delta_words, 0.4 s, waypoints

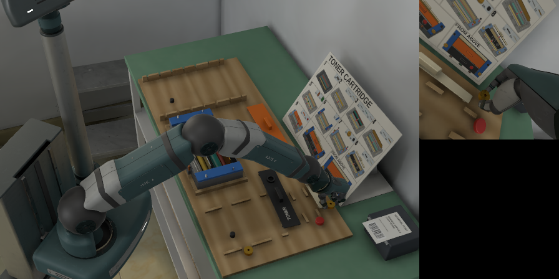R 360 1331 1058, 0 100 0, 95 0 31, 11, tips 15 28 124, 16 65 125, 7 44 64. Base. Camera 1386, 0 71 71, 100 0 0

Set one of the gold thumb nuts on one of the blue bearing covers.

R left 71 up 16 away 56 ccw 7 close 11t501508498i500493498m500500500 B500500500
